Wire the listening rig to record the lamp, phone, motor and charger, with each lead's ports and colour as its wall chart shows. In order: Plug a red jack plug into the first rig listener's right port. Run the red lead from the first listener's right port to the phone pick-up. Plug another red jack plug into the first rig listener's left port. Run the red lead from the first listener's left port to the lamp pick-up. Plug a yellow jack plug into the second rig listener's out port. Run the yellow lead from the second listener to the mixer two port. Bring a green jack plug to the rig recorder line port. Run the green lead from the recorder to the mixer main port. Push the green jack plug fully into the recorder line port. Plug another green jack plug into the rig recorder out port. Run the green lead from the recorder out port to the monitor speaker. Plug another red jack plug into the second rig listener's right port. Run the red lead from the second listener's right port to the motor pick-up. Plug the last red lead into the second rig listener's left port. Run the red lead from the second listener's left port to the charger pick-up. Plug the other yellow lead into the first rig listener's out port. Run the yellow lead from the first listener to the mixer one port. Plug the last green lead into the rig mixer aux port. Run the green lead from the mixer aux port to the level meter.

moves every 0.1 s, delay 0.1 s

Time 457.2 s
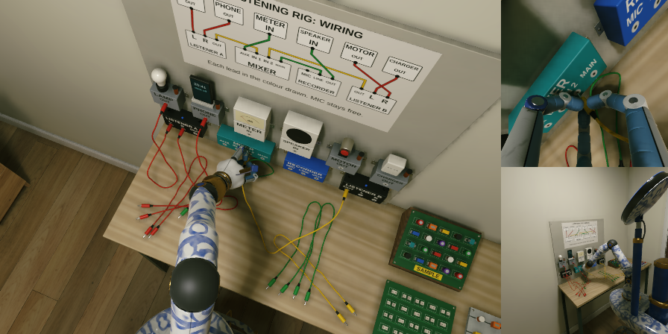C568 R502794374545561565495575434008t500490632i512505632m489506632e477701273

R501500503
R501500503
R501499502
Rm515498489
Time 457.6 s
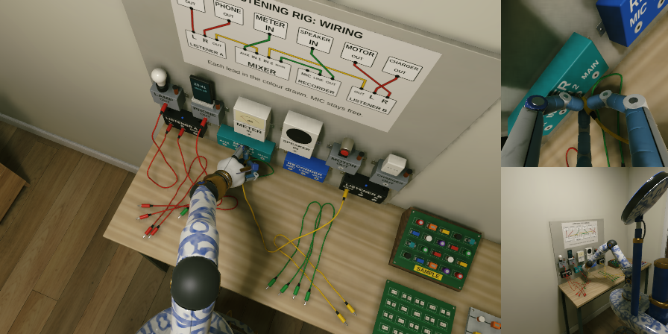C568 R503794375545561565495575434008t500490632i512506632m489506632e477701274

hold
hold
R501499500504499498500
R501499500507498497500
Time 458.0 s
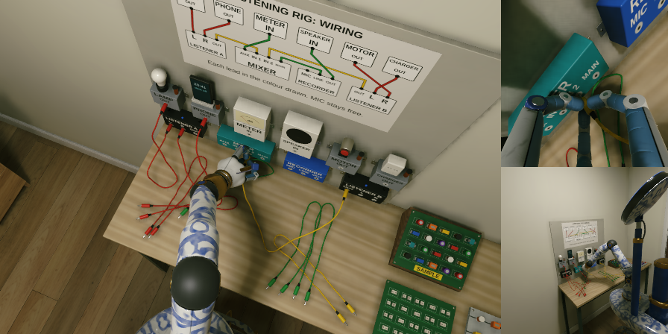C568 R503794375545560566495575434008t500490632i512506632m489506632e477701274

R500500502t500499500i485497489m514498490
R500499503502499500500t500505495i489495493m510494493
R501498503
R501498503i488494492m511494492
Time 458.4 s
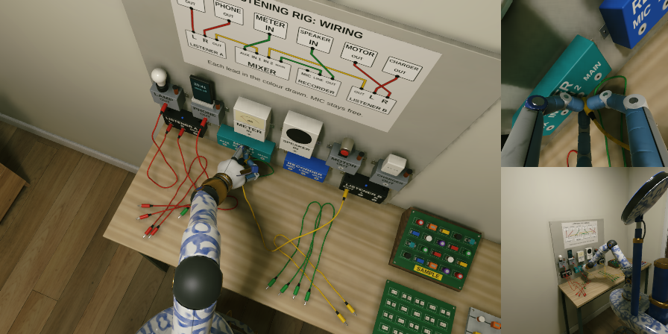C568 R503794376545555570498579439007t500491630i512506632m489506631e478702274

R502501503m512495492
R502503503
R502502503t500502499i488494491m513495491
R502500503
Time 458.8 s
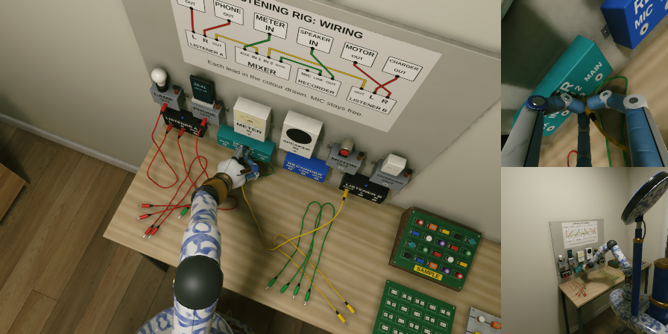C568 R503794376544555570498579439006t500492628i512506632m488506632e478702274

Rt500502500
Ri487494491
hold
hold
R502500500506495498500t500501500i493497496m507497496
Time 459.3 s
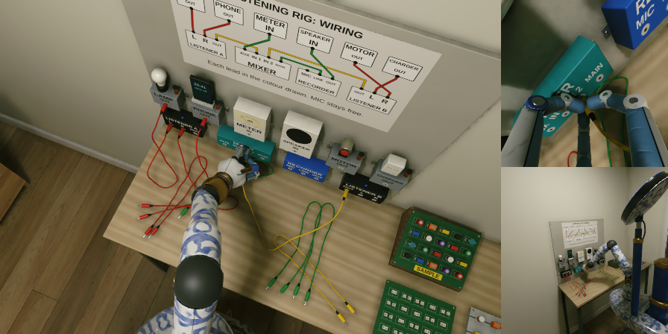C568 R503794377544555570498579439006t500492629i512506632m488505632e478702274

R503501499512489497500t500500499i499500500m501500500
R502501499516490498500t500499500i501500500m499500500
R501501499518494499500t500498500i502501500m499501500
R500501499520496501500t500497501i502502500m498501500
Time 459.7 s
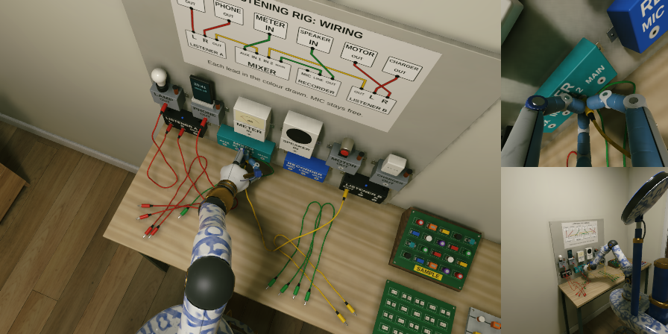C568 R503794376537540584508589455008t500492629i513506632m487506632e487705275

R500502498520497503500t500496500i503502500m498502500
R500503498520500505500
R500504498519504507500t500496501i501501500
R500504498514504506500t500496502
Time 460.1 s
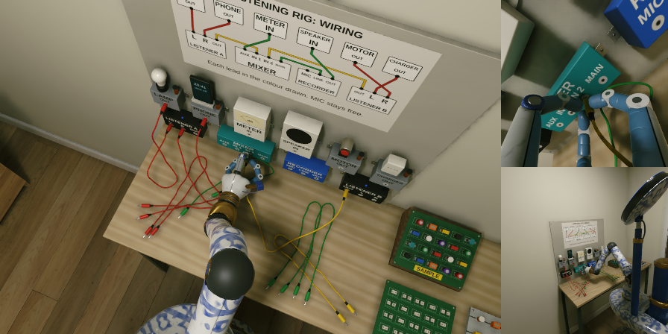C568 R503793376534518592505598479014t500488629i515507632m485507632e493711280

R501503499509503504500t500496503e510515510
R501501499m500501500
Ri500501501
Rt500499501
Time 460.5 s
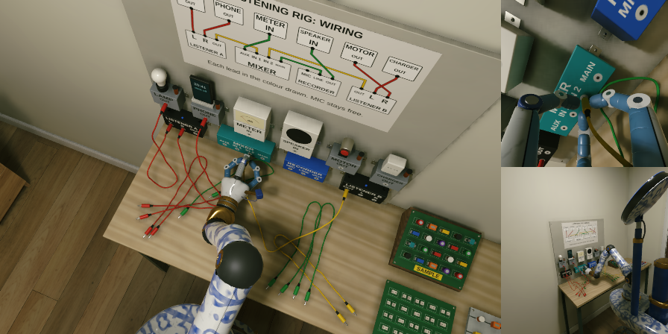C568 R503794376538507592497600493018t500484632i515508632m485508632e497717284

hold
hold
R500501500
R499502501t500503500i497498500m502499501
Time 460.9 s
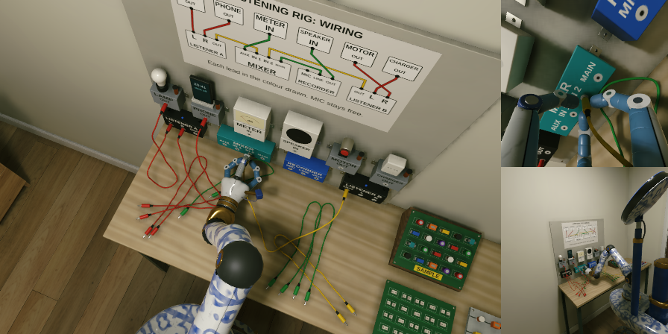C568 R503794376538507592498600493019t500483633i516509633m485509632e497717284

Rt500505500i495497500m504498501
Rt500505500m504498500
Rt500504500i495497500m505497500
Rt500502498i495497496m505497496
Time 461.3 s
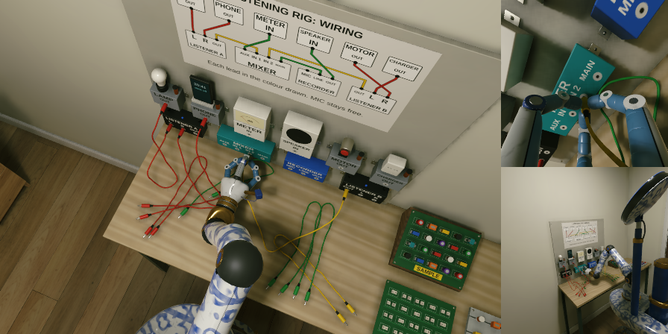C568 R503795376538507592498600493010t500488633i512507633m488507633e497718285

Rt500507494i488493489m512493490
R500500501t500512490i482490483m517490483
R501500503m517491485
R503500507i483491486
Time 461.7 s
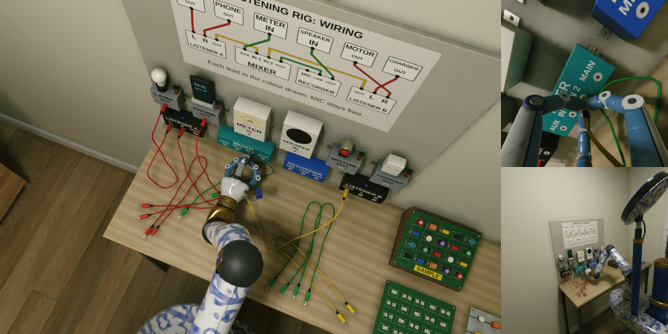C568 R503795376538507592498600493007t500489631i510506631m490505631e497718285

R504500510t500512491i482490484m518490484
R505500511t500514489i480488481m520489481
R504500510t500514490i480488482m520489482
Ri480488481m521489481
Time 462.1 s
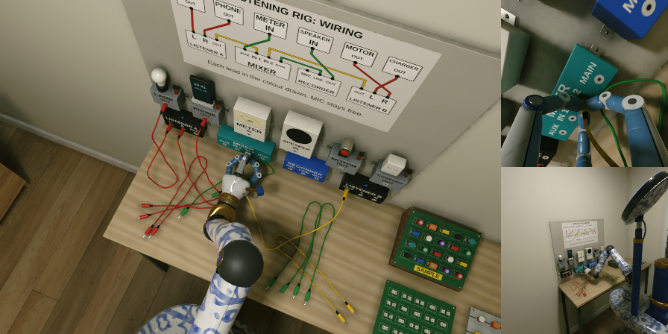C568 R504795378538507592498600493007t500489630i510506631m489505631e497719285

R501500502
R499500498
R499500498
hold
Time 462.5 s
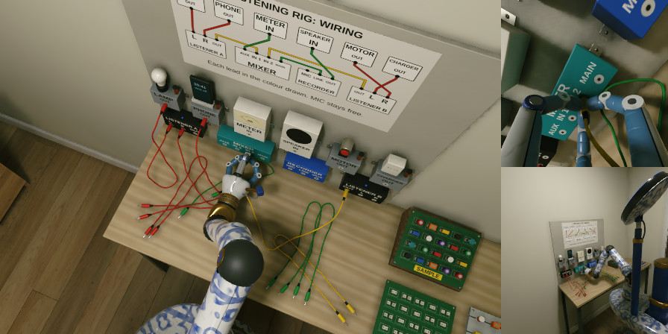C568 R504795378538507592498600493007t500489631i510506631m489505631e497719285

hold
Rt500508494i489493491m512494491
Rt500501500i499500500m501500500
Rt500499500i501500500m499500500
Rt500498500i501501500m499501500
Rt500498499i502501499m498501499
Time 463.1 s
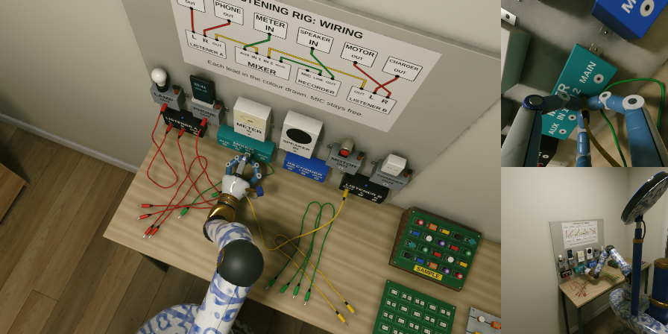C568 R504795378538507592498600493009t500488631i511506632m488505632e497719285

Rt500497499i502501499m498502499
Rt500496500i503502500m497502500
hold
Rt500498501i502501501m498502501
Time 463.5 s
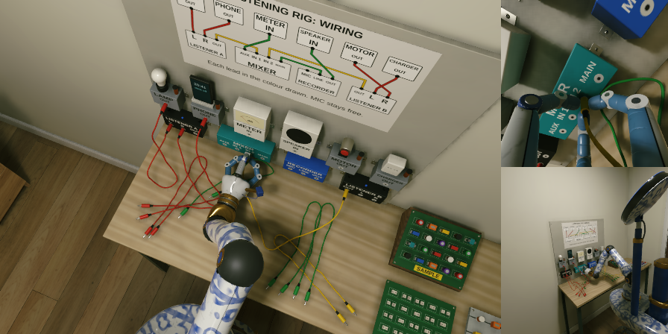C568 R504795378538507592498600493016t500484631i513508631m486507631e497719285

Rt500499501i502501501
Rt500499501
hold
Rm500501501
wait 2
R498500494t500499500i501500500m499500500
R496499488t500498500i502501500m499501500
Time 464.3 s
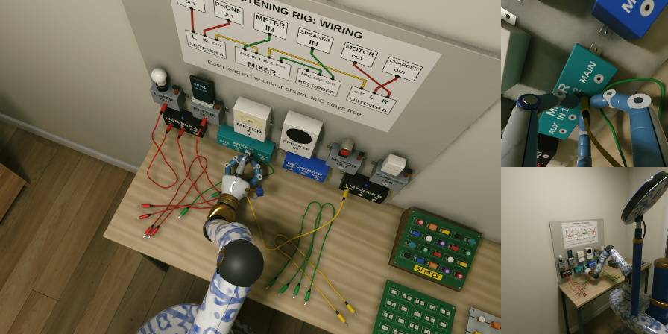C568 R504795378538507592498600493020t500482632i516509632m484509633e497719285

R494496484
R492493481t500498500i502501500m498501500
R491491479
R491491476
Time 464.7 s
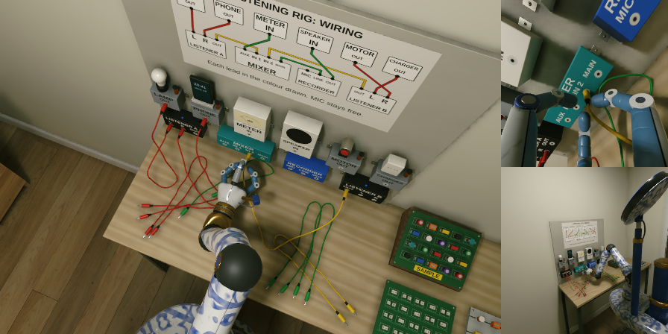C568 R501793370538507592498600493024t500480632i518510632m483510633e497715283

R492495471498502499500
R495499465495504498500
R505503458489510494500
R516506455484516491500
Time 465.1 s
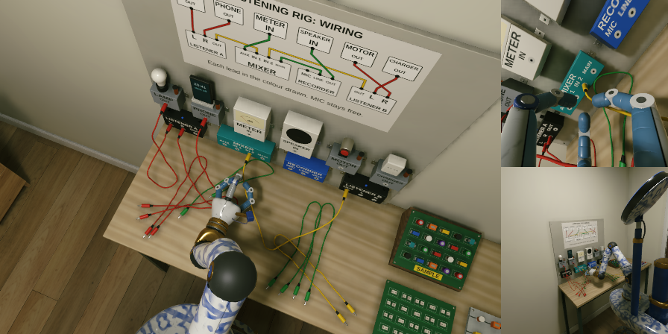C568 R498791356542512590500599487026t500479632i518510632m482510633e494709278

R522507457481520491500
R525507461480523491500
R525507465480525493500
R524507469480526495500
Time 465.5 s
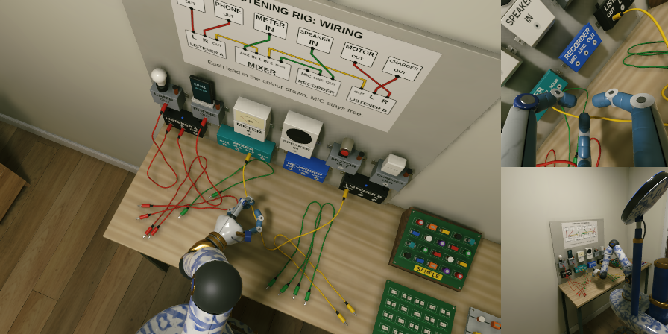C568 R509794336569526568505591459026t500479632i518510632m482510633e487702272

R523506471481526499500
R522505473482527502500
R521505475484528506500
R519505477487529509500
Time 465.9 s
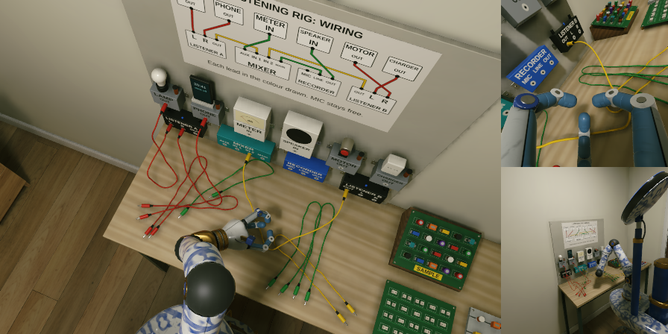C568 R519797322587540528485577438026t500479632i518510632m482510633e483701271

R518504479490529511500
R518504480492528513500
R519504481494527516500
R519503481496527517500
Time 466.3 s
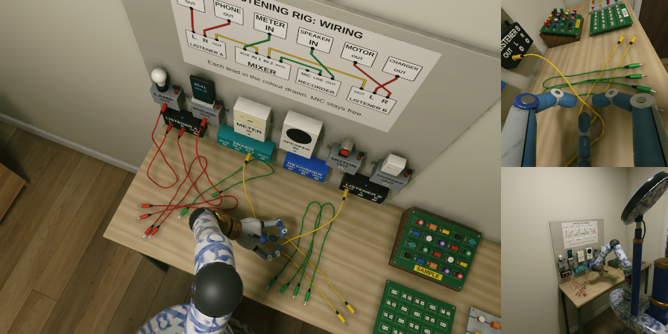C568 R527800312581556485447562442026t500479632i518510632m482510633e487702271

R518503481499526517500
R518503481501526518500e525504490
R519502481502525519500e527505487
R520503480503525519500
